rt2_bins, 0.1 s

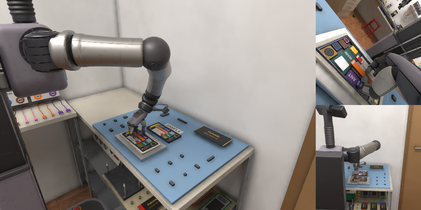R 326 -155 37, -3 1 -100, -100 -3 3, 3, tips 15 26 91, 16 46 92, 6 37 57, -8 35 50. Base. Camera -28 -756 486, 56 72 -40, 78 -62 -2

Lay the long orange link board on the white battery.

0 128 128 128 128 128 128 255 128 128 128 128 128 128 128 128 128 128 128 128 128 128 128
